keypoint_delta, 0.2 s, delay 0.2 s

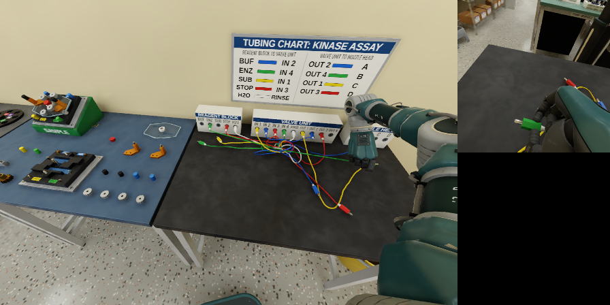R 501 480 389, 42 91 -8, -34 7 -94, 0, tips 16 36 105, 19 57 106, 6 45 62, -10 43 56, -22 42 51. Base. Head -12 46. Camera 532, 0 72 69, 100 0 0

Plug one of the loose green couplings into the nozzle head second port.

R497500501501501499500501499t506519489i504482489m500500500r500499500l500499500 B500500499
